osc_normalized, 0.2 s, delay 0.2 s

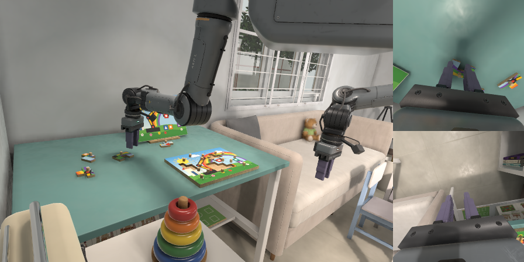R 290 -135 72, 0 0 -100, -81 59 0, 28. L 244 622 65, 0 3 -100, -100 4 0, 28. Base. Camera -552 104 408, 92 27 -27, 30 -95 8

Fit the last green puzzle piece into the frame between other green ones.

[0.000, 0.000, 0.000, 0.000, 0.000, 0.000, 0.41, -0.005, 0.060, -0.062, -0.007, -0.002, 0.025, 0.41, 0.000, 0.000, 0.000]
